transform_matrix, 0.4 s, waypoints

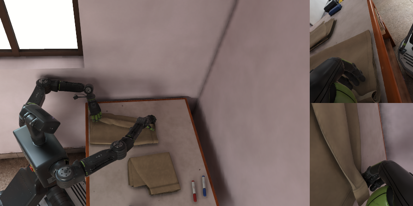R 755 -113 26, 47 -40 -79, 49 86 -15, 44, tips 15 17 124, 21 75 126, 4 76 126, -13 79 123, -29 79 110. L 446 193 33, -1 -1 -100, 22 97 -1, 43, tips 15 -18 125, 22 -76 126, 4 -76 125, -14 -76 123, -29 -79 111. Base. Camera -119 -854 1673, 48 42 -77, 76 -64 13
right matrix: -0.739 0.485 0.468 0.755 0.312 0.862 -0.400 -0.113 -0.597 -0.150 -0.788 0.026; gripper: 0.044; thumb: 0.015 0.017 0.124; index: 0.021 0.075 0.126; middle: 0.004 0.076 0.126; ring: -0.013 0.079 0.123; little: -0.029 0.079 0.110
left matrix: -0.975 0.223 -0.006 0.446 0.223 0.975 -0.008 0.193 0.004 -0.009 -1.000 0.033; gripper: 0.043; thumb: 0.015 -0.018 0.125; index: 0.022 -0.076 0.126; middle: 0.004 -0.076 0.125; ring: -0.014 -0.076 0.123; little: -0.029 -0.079 0.111
base: 0.000 0.000 0.000

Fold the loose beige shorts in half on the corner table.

right matrix: -0.738 0.485 0.469 0.707 0.312 0.862 -0.401 -0.135 -0.598 -0.149 -0.787 0.151; gripper: 0.055; thumb: 0.015 0.011 0.124; index: 0.021 0.082 0.125; middle: 0.004 0.083 0.125; ring: -0.013 0.082 0.121; little: -0.027 0.084 0.109
left matrix: -0.975 0.223 -0.005 0.446 0.223 0.975 -0.008 0.161 0.003 -0.009 -1.000 0.155; gripper: 0.055; thumb: 0.015 -0.011 0.125; index: 0.021 -0.082 0.125; middle: 0.004 -0.081 0.125; ring: -0.012 -0.082 0.122; little: -0.027 -0.084 0.109
